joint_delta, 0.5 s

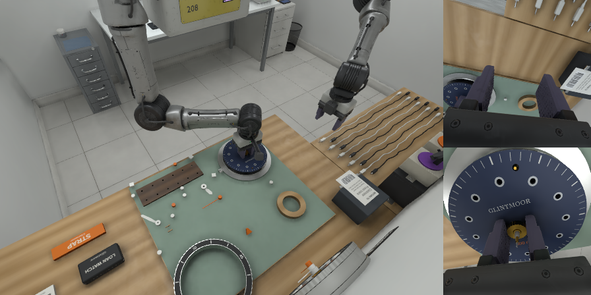R joints 8 7 -49 98 11 -98 56, 325 -7 59, -1 0 -100, -11 -99 0, 26. L joints 73 49 -105 107 70 -68 -22, 451 248 191, 0 1 -100, 100 9 0, 60. Torso joints 568. Base. Camera 736 -409 756, -52 37 -77, 56 83 2

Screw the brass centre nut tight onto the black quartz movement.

R530523458499535507384474 B500500500
